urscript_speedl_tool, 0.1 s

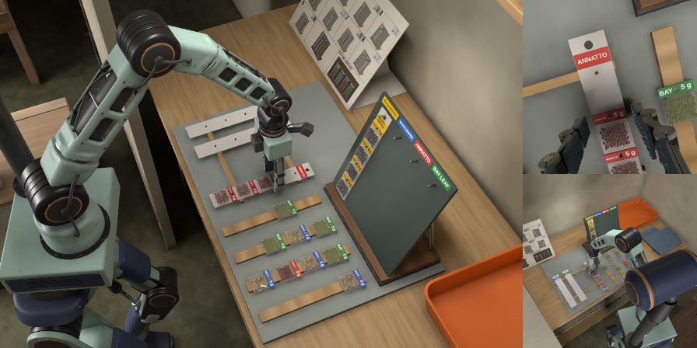R -6 1251 928, 0 100 0, 35 0 -94, 57. Base. Camera 1303, -2 80 60, 100 3 0

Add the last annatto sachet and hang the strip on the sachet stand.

speedl(in_tool([-0.003, 0.026, -0.100, 0.00, 0.00, 0.00]), a=5)
rq_move(150)
set_base([0.000, 0.000, 0.00])
